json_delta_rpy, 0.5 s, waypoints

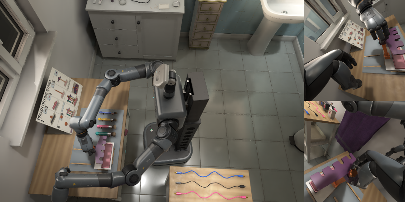R 546 203 229, 0 -1 -100, -18 98 -1, 21, tips 16 26 123, 25 65 125, 6 64 124, -13 40 62. L 661 374 276, -1 -1 -100, -44 90 0, 46, tips 17 -15 124, 26 -78 125, 6 -78 125, -13 -40 66. Base. Camera 204 591 1597, -4 -44 -90, -99 10 -1

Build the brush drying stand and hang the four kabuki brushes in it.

{"right": {"position": {"x": -1.4, "y": 1.1, "z": -0.4}, "rotation": {"roll": 0.4, "pitch": -0.1, "yaw": -38.8}, "grip": 0.06, "thumb": {"thumb_x": 3.9, "thumb_y": 30.1, "thumb_z": -10.9}, "index": {"index_x": -1.0, "index_y": -16.6, "index_z": -5.4}, "middle": {"middle_x": 0.0, "middle_y": -12.6, "middle_z": -5.5}, "ring": {"ring_x": -0.1, "ring_y": 1.0, "ring_z": -4.5}}, "left": {"position": {"x": -0.3, "y": 0.1, "z": 0.2}, "thumb": {"thumb_x": 0.1, "thumb_y": 0.4, "thumb_z": 0.0}, "index": {"index_x": 0.2, "index_y": 0.7, "index_z": 0.0}, "middle": {"middle_x": 0.0, "middle_y": 0.8, "middle_z": -0.1}, "ring": {"ring_x": -0.3, "ring_y": 0.0, "ring_z": -0.6}}}
